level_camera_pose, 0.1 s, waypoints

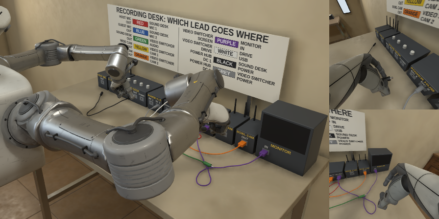R 140 518 876, -6 91 42, 99 0 12, 10, tips 17 32 122, 18 69 124, 7 47 80, -11 43 71. L -158 653 1395, 46 88 10, 60 -23 -76, 0, tips 18 -39 122, 21 -61 123, 7 -48 68, -11 -47 60. Base. Camera 1609, 0 45 89, 100 0 0
R535629469494591542599500512010t500500500i500500500m500500500r500500500 L461663599546588510560477424000t500500500i500500500m500500500r500500500 B500500500

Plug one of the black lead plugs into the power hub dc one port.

R535629469495591542599501511011 L470671601546588513567476429000t502481491i502519488m500501500r500501500 B500499500
